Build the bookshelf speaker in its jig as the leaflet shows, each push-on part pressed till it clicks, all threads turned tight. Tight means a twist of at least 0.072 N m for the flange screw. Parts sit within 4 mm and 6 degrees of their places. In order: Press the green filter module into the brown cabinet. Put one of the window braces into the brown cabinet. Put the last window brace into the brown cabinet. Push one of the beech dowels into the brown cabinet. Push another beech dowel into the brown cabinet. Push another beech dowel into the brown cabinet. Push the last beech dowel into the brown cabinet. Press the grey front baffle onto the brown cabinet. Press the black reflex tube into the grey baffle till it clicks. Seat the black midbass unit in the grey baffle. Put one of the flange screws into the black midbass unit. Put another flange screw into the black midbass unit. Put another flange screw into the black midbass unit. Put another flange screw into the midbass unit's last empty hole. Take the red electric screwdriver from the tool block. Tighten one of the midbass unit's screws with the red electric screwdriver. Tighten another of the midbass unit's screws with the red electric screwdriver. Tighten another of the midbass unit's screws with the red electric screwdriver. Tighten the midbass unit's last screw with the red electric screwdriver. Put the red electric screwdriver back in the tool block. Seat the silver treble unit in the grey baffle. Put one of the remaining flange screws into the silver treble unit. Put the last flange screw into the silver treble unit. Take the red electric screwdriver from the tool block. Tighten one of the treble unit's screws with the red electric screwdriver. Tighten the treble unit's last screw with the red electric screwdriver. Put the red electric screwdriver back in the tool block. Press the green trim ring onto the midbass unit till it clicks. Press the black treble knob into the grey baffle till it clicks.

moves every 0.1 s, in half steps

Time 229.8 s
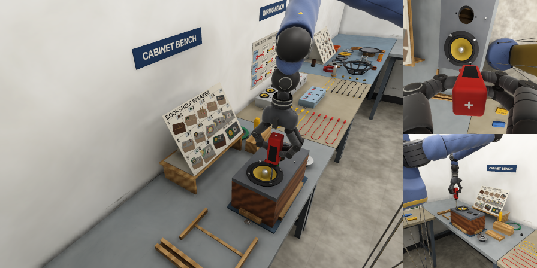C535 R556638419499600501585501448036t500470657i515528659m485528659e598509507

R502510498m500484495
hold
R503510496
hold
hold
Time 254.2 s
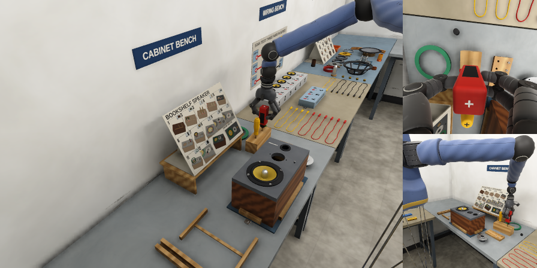C535 R576682552499600501581501442036t500471658i515528660m485529660e674546540

R500496498t500515493i500487494m500488496
Rt500505498i500495498m500496499
Rt500499500i500501500m500501500
R501494496t500498500i500502500m500502500
Rt500497500i500503500m500503500
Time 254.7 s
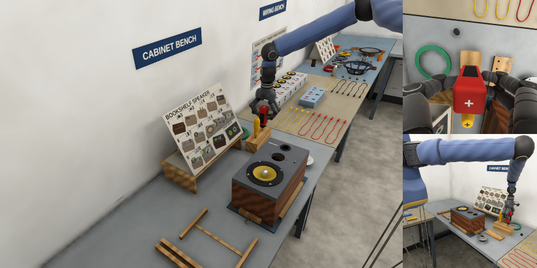C535 R576682552499600501581501442040t500468659i515530660m485531660e674546540

Rt500496500i500503500m500504500
Rt500495501i500504501m500504501
Rt500497501
hold
Rt500500501
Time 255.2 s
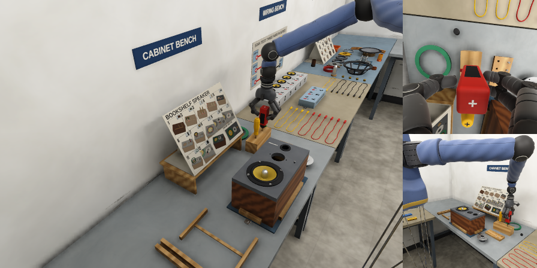C535 R576682552499600501581501442049t500463659i515535661m485535661e674546540

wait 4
R503496496
hold
hold
hold
R500468498
R501438496
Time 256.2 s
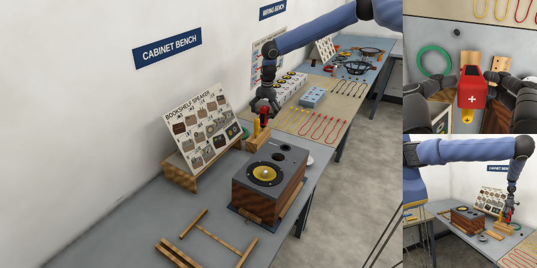C535 R576680552499600501581501442049t500463660i515535661m485535661e675545540

R503410496
R503400494t500503498i500498499m500497499e521468497
R506412487m500498499
R516438476t500502499m500498499
R532470457t500503499i500497499m500498499
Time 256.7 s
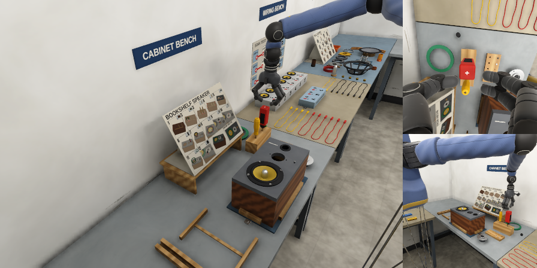C535 R579658549498600501581502442045t500466659i515533660m485533660e682539539

R547496437t500501500i500499500m500499500
R560520423t500499500e549516498
R563534417e545518498
R563542417t500499500
R563546417498500498500
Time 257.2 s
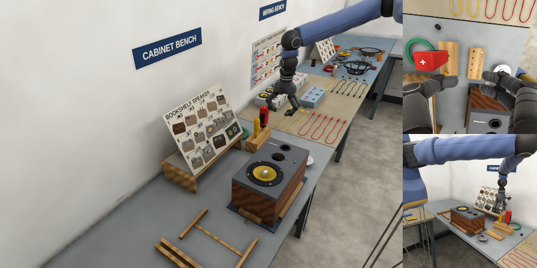C535 R595666529499600501581502442044t500466658i515532660m485532660e695543539

R561548417
R561548419
R560552421e531522495
R558556425e525520496
R553566426e519520497
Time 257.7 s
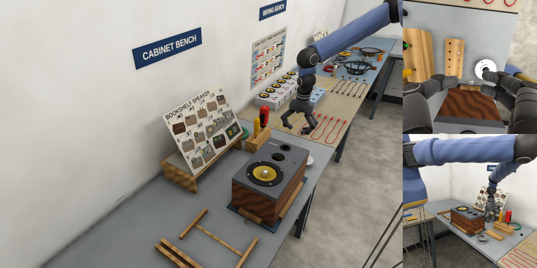C535 R610682508500600501581501442044t500466658i515532660m485532660e703549538

R550572433
R542580444498500500500
R532586455
R521578473
R510560488
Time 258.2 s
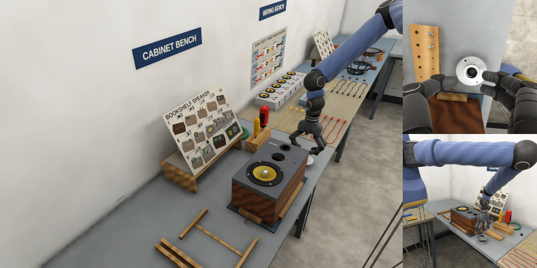C535 R619703497500600501581500442044t500466658i515532660m485532660e699556539

R503530496
hold
hold
hold
R501512492
